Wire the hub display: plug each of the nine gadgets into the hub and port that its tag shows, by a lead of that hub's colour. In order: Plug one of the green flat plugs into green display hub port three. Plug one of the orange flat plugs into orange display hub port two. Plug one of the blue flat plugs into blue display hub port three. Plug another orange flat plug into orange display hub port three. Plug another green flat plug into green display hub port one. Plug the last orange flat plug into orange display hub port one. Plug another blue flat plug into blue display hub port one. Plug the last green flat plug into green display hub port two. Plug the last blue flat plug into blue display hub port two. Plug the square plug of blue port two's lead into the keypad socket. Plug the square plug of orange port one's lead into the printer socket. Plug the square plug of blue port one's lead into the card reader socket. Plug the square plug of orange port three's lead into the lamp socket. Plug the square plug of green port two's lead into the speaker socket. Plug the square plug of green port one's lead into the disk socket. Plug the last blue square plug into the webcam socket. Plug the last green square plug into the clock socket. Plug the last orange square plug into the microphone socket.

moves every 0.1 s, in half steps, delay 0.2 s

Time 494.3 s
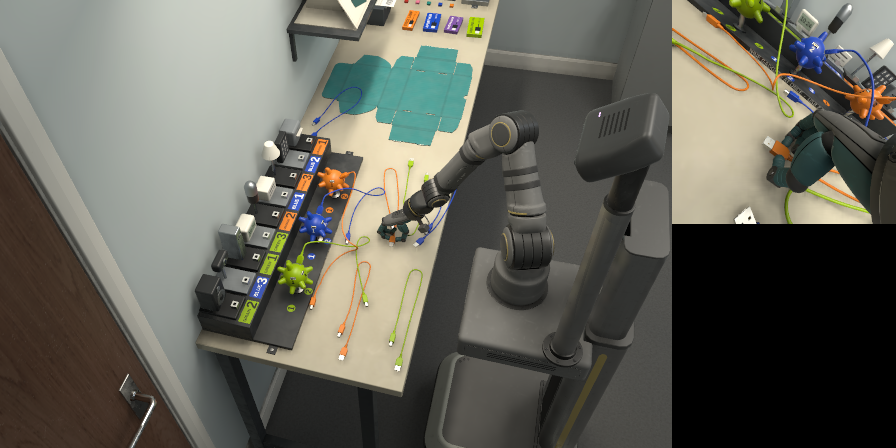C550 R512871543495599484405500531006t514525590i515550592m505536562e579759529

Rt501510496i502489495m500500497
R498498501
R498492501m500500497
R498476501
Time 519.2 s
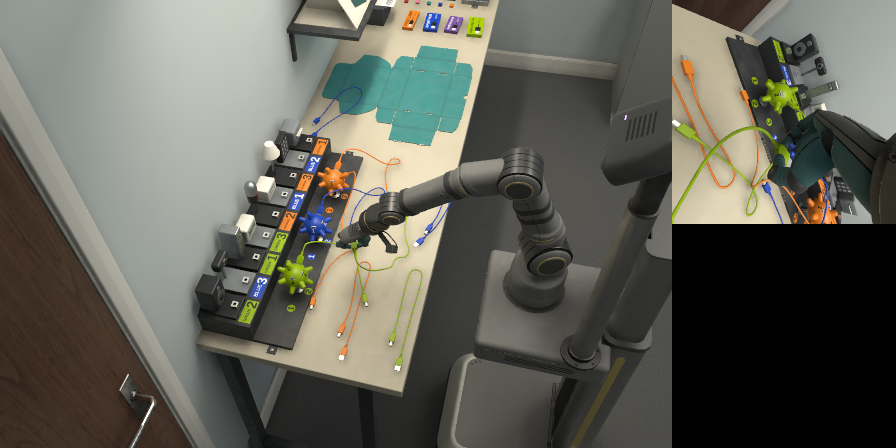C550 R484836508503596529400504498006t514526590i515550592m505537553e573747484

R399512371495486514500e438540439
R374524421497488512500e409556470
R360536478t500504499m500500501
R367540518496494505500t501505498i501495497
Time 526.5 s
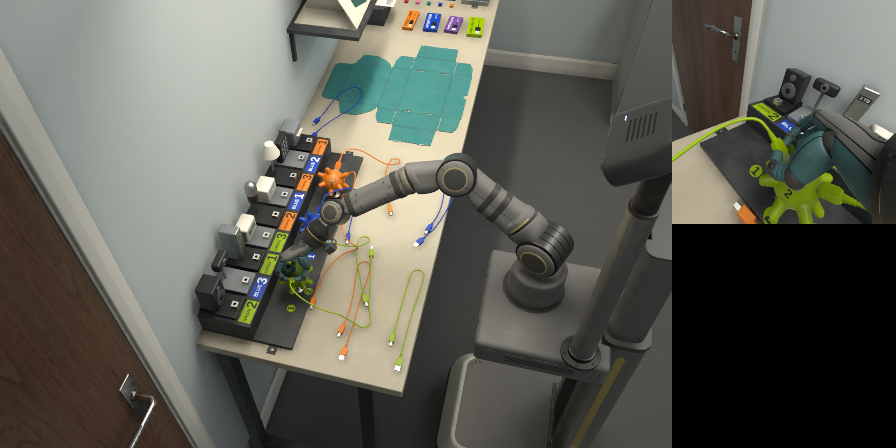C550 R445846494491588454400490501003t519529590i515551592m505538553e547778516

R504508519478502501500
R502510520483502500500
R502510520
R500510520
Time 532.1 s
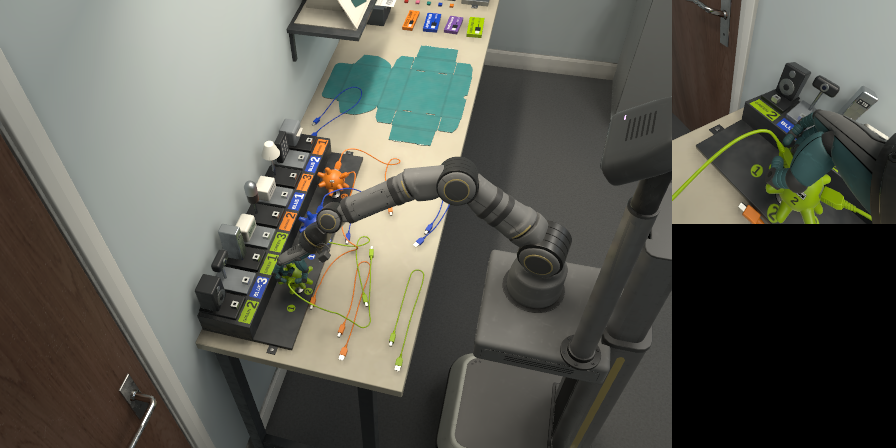C550 R445843491495594466401499512011t515523590i515555592m505536562e546770503

R501498502t500503500i500497500
Rt500505500i500495500
hold
Ri501495500
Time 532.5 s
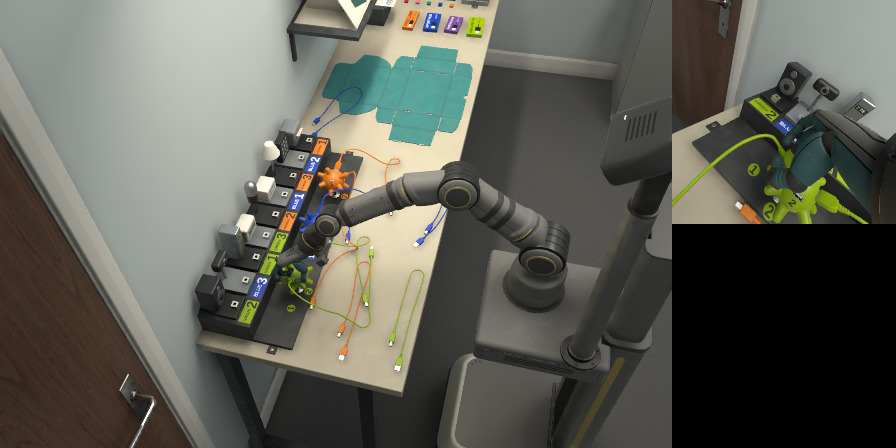C550 R444842490496596472401500513010t515523591i515555592m505536562e545769499

Rt500502500i501495500
Ri501495500
Rt500502500i501495500
Rt500503500i500495500
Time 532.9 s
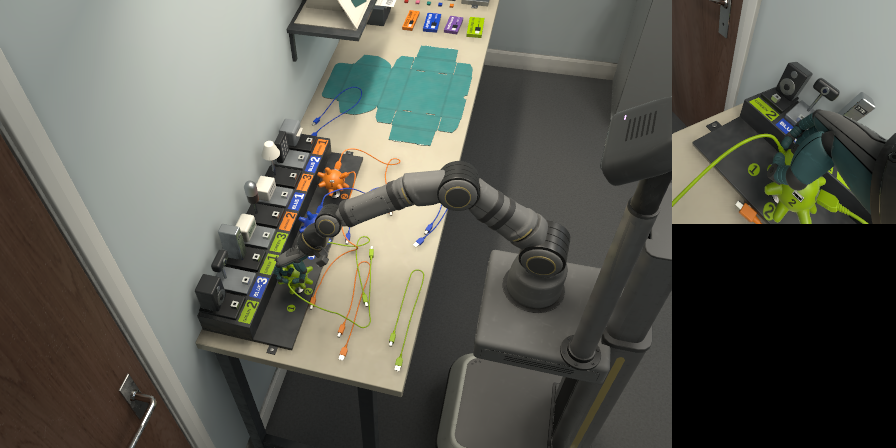C550 R444842490496596472401500513002t515528591i515549592m505536562e545769499

Rt500504500i500498500
Rt500502499i500498499
Rt501507495i502492494m500500498
Rt502512492i503487490m500500497
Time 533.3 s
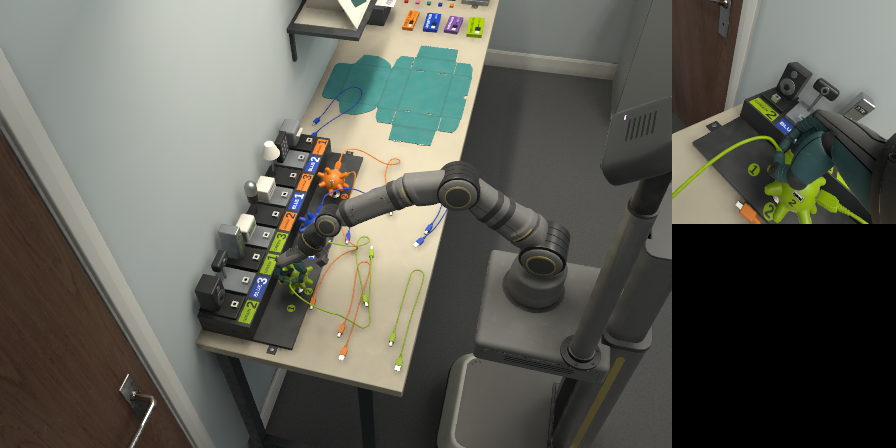C550 R444842490496596472401500513000t515530591i516545593m505536562e545769499

Rt502514491i503486489
R500500503t501510494i502489493m500500497
R501502504t500506497i501493496
R502502506m500500497
R501504509
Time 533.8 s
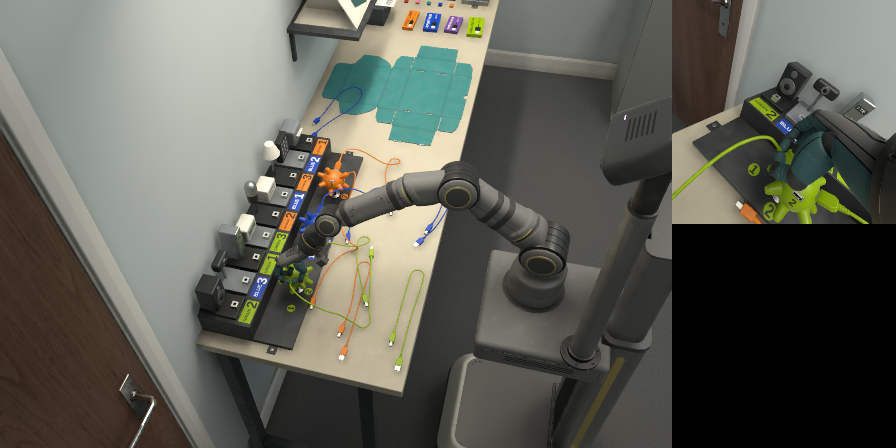C550 R444842490496596472401500513000t515530590i516544592m505536558e545769499

R501504509497500500500t501508496i502492495m500500497
R501504509t501509495i502491494
R503506510t501511494i502490493m500500498
R502508513t501512493i503488492m500501498
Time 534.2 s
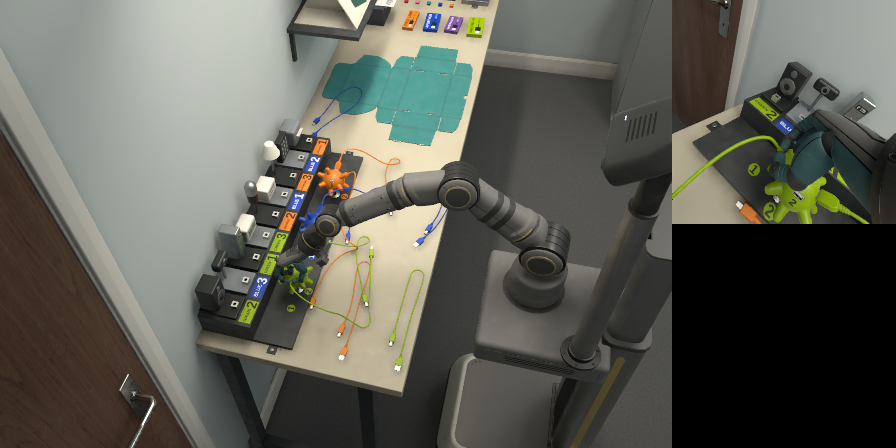C550 R444842490496596471401500512000t515530590i516544592m506537555e545769499

R502510516t501514493i503487491
R503512518t501514492
R502512520i503487491
R503514525
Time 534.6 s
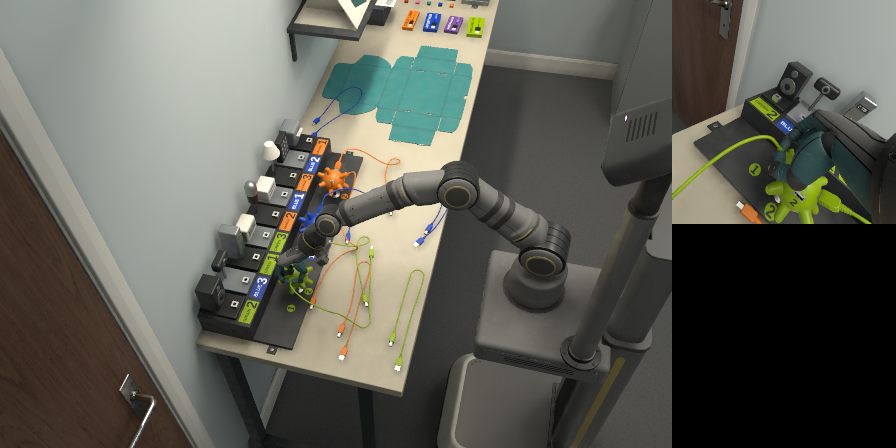C550 R444843490496595470401500512000t515530590i516544591m506537553e545769500

R503516525
R504518526
R504518526
R504518526
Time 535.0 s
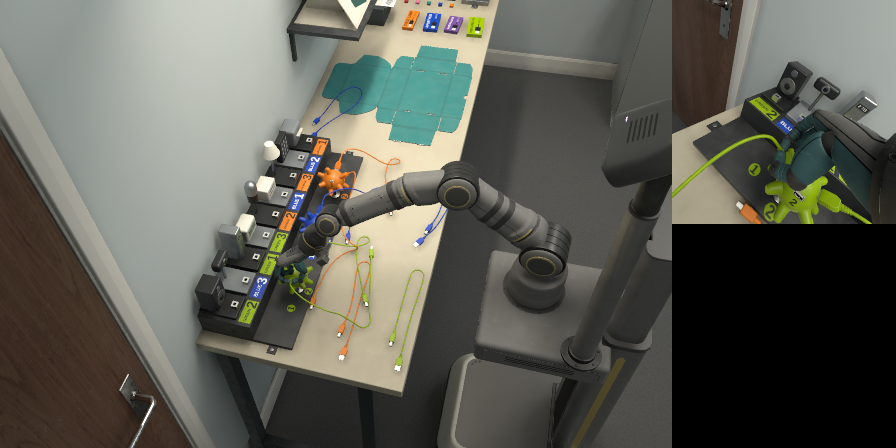C550 R444843491496595470401499512000t516530589i516544591m506537553e545770501

R504518526
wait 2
R502518530
R501520536
R502520533
R503520535
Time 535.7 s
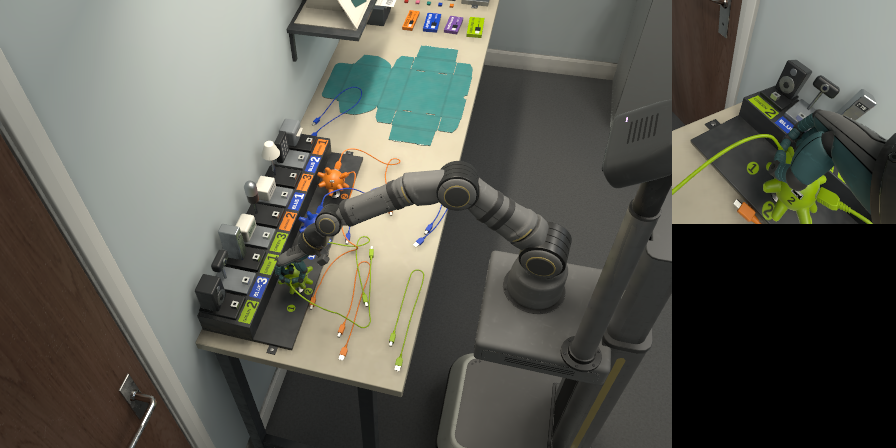C550 R444844492496595470401499512000t516530589i516544591m506537553e545770501

R506520535
hold
hold
R503520535
hold
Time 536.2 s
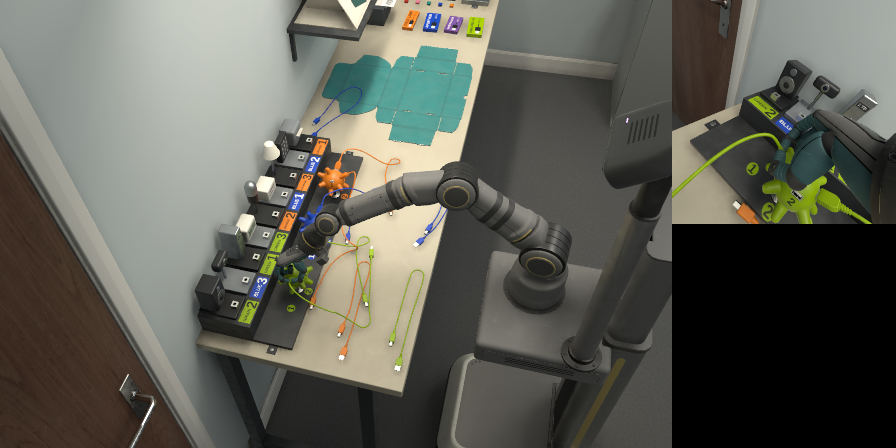C550 R444844492496595470401499511000t516530589i516544591m506537553e545771502

hold
hold
R505520534
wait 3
R502512520
R500506507t500510495i501490494
R499504506t500504498i500496498
Rt500499500i499500500
R500504507t500499500i500501500
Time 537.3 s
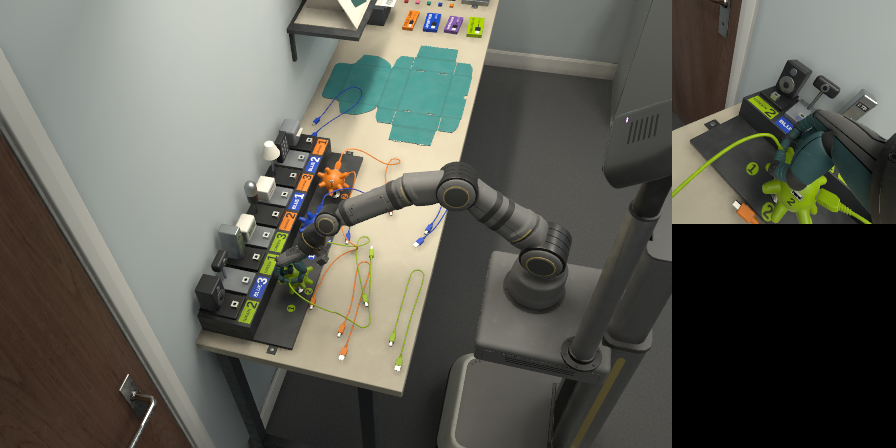C550 R444844492496596471401499512000t516530589i517544591m506537553e545771501

Rt500498500i500502500
Rt500498500i500503500
Rt499494501i499509501m500500501
Rt498487501i498518501m500499505
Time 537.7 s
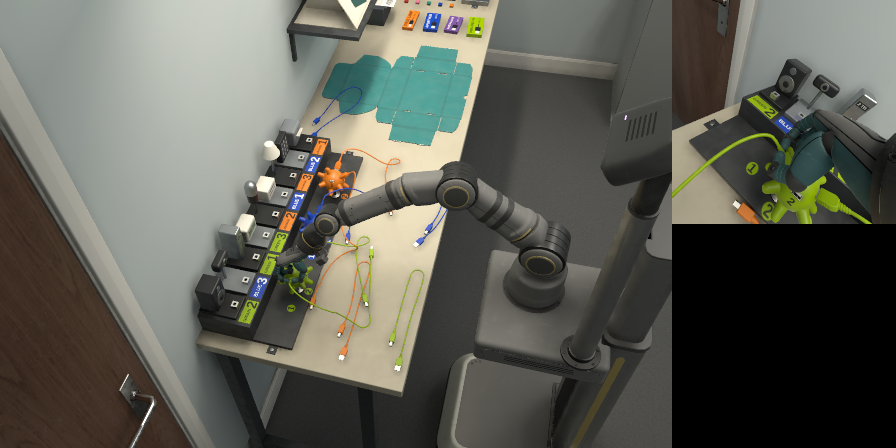C550 R444844492496596471401500512000t516528589i516545590m506537553e545770500

Rt497486501i497519501m500499506
Rt498494501i498509501m500499506
R501496502t499501501i499501501m500500505
R501482509i500497500
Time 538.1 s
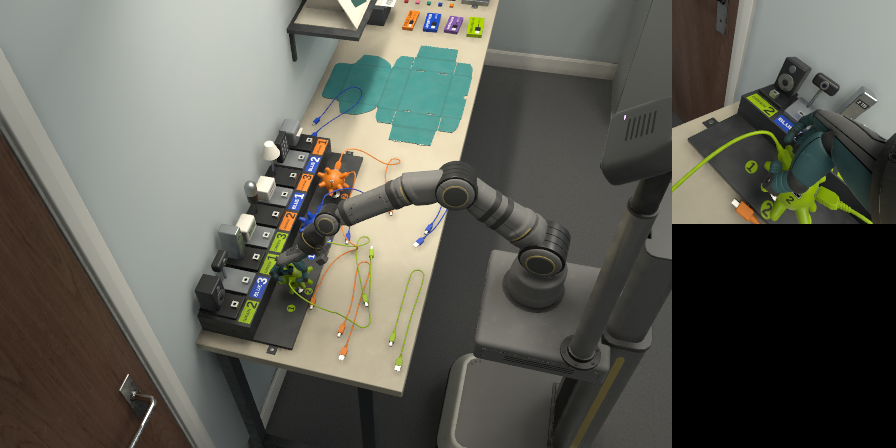C550 R444844492496596471401500513021t514516590i514562591m506536558e544771501

R503460518i500498500
R502424523
R502390523
R503368518
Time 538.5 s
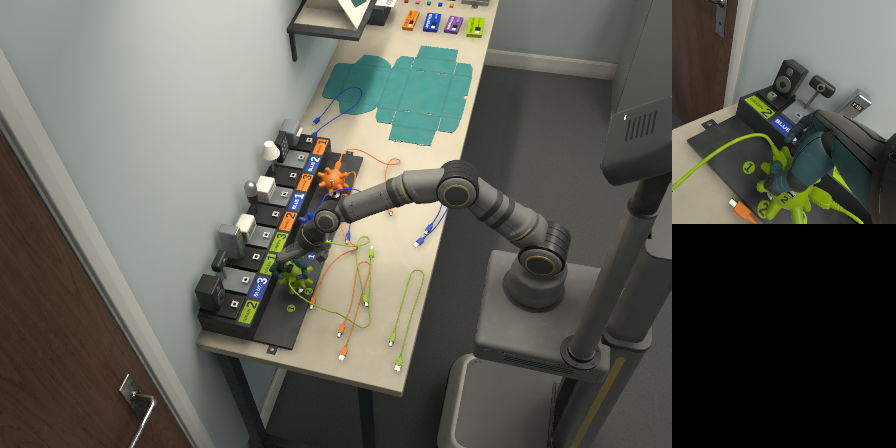C550 R444841494496596471401500513018t513518591i514561591m506536562e545770501

R503360510
R502378506
R501404502
R501440502
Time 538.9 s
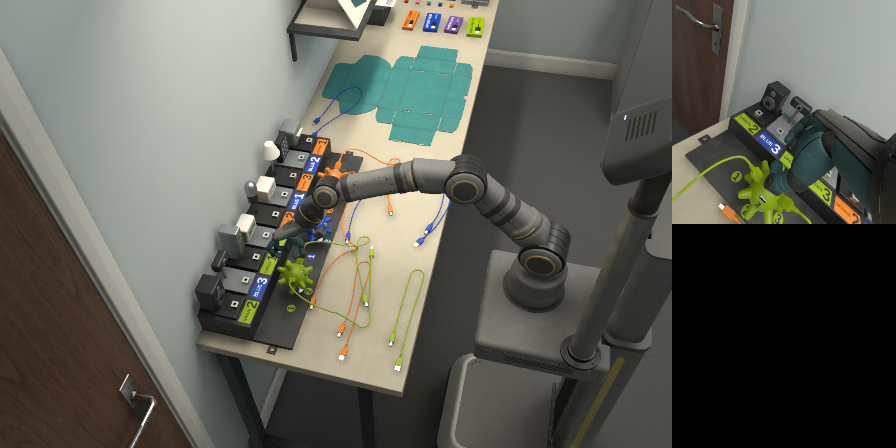C550 R444822496496596471401500513018t513518591i514561592m505536562e549765500

hold
hold
hold
hold
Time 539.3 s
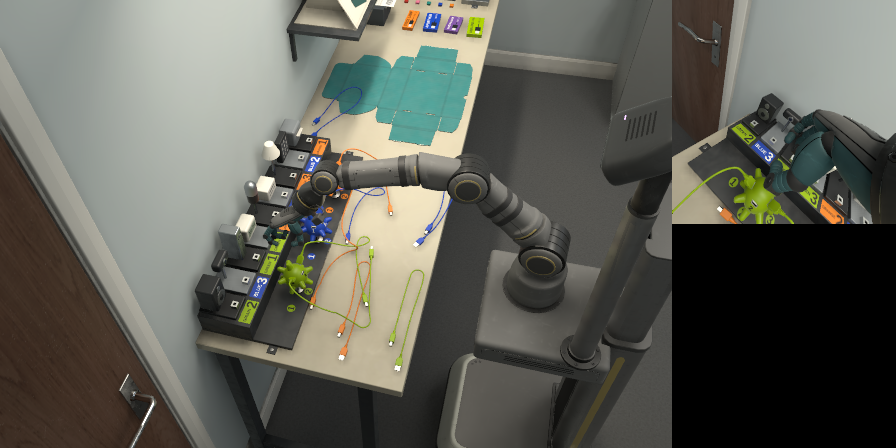C550 R445812496496596471401500512018t513518591i514561592m505536562e550763498

hold
B501502500
B503510500
B506522500
B509534499
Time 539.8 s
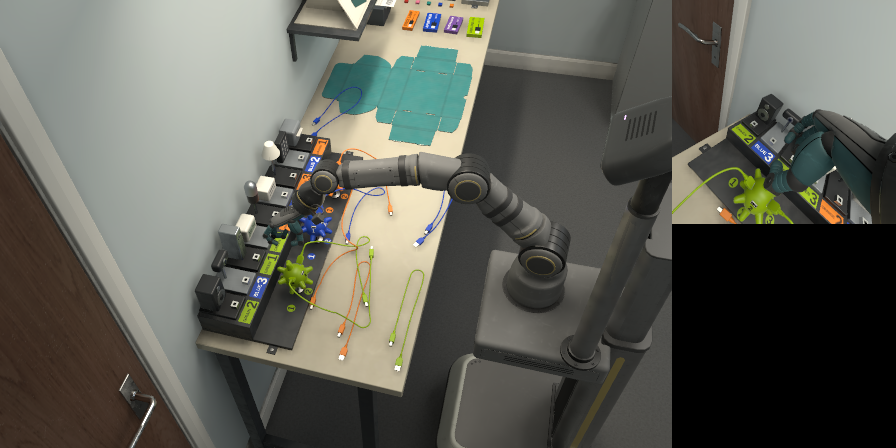C550 R444812496496595471401500512018t513518591i514561592m505536562e550763498

B512543499
B515551499
B517558500
B518563500
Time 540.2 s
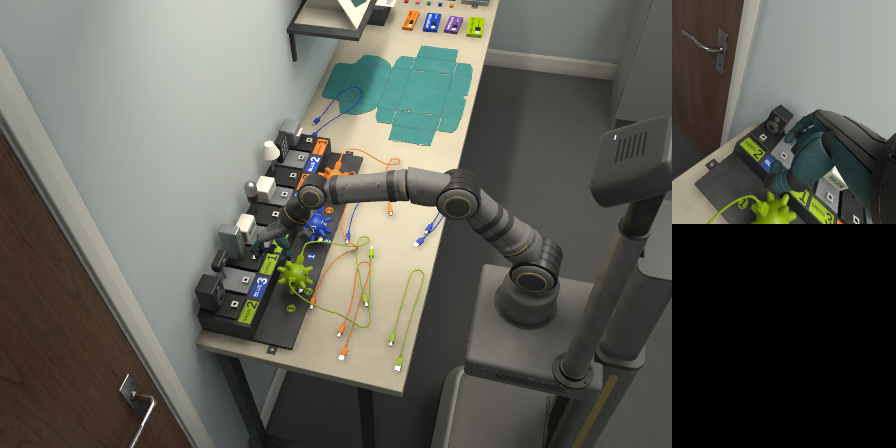C550 R436812483496595471401500513018t513518591i514561592m505536562e543763487

B518565499
B518564499
B518562499
B517558499
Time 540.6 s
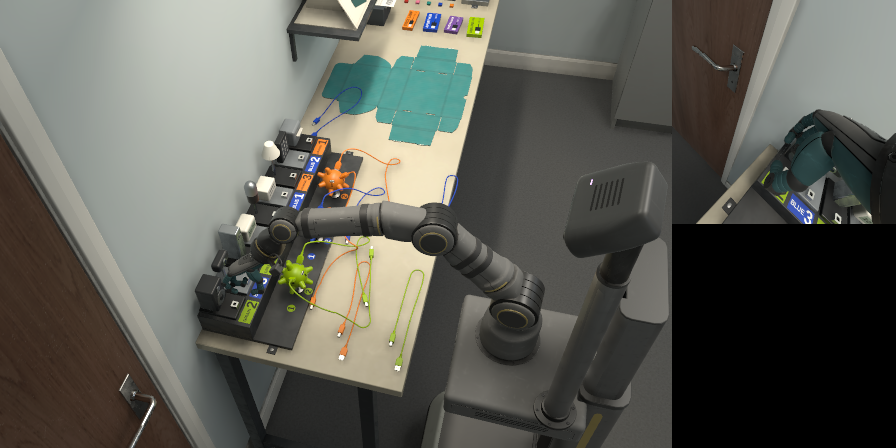C550 R421812460496596471401500513018t513518591i514561592m505536562e528763464

B515552499
B512544500
B509534500
B506523500
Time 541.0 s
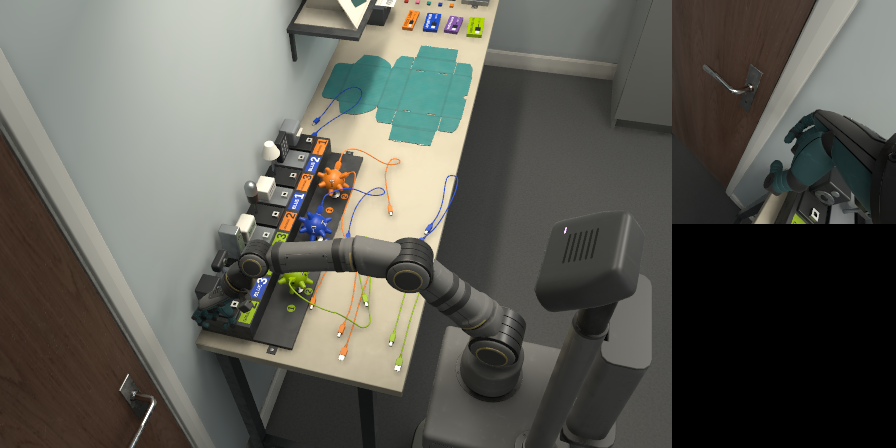C550 R407812439496596471401500513018t513518591i514561592m505536562e515763443

B504511500
hold
hold
hold
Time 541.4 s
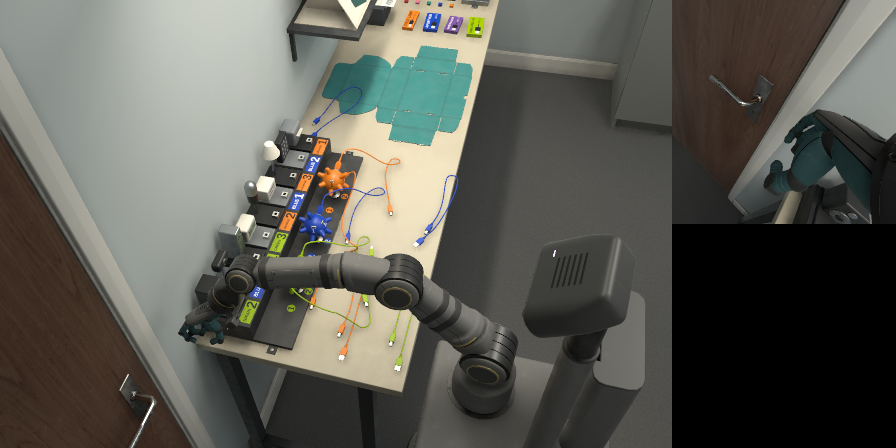C550 R403812432496596471401500513018t513518591i514561592m505536562e509763434

hold
hold
hold
R520498508500510497500i500499500
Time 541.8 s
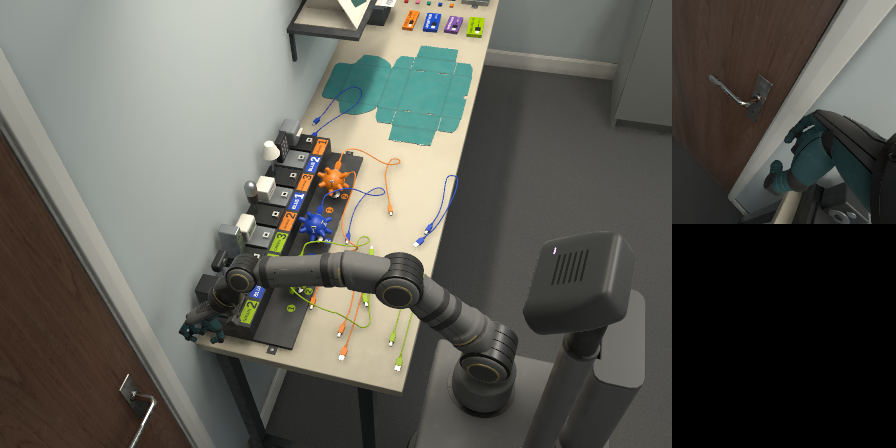C550 R403812433496596471401500513018t513518591i514561592m505536562e509763434

R545500514500524493500t500500499i500498499
R576498524498546487500t501506498i501493498m500500499
R597498531497564482500t500501499i500498499m499500500
R604498534495574479500t501500501i500501501m500500501
R599498534496578478500t500498501m500500501
